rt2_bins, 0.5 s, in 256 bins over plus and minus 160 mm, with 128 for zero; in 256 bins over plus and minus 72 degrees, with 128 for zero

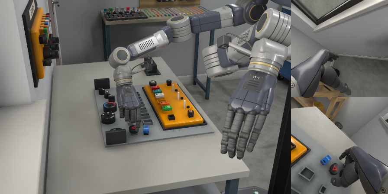R 616 26 55, 0 0 -100, -11 99 0, 43, tips 15 7 124, 16 86 126, 6 44 75, -10 41 66, -21 39 59. L 473 506 282, 0 0 -100, -73 -68 0, 96, tips 15 12 123, 21 -106 124, 4 -106 125, -13 -107 122, -28 -104 102. Base. Camera 785 1051 673, -18 -88 -45, -98 21 -1

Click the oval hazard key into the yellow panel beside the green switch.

0 130 127 110 129 129 128 175 127 134 128 127 121 128 128 128 128 128 128 128 128 128 128 128 128 128 128 128 128 0 128 128 128 128 128 128 128 128 128 128 128 128 128 128 128 128 128 128
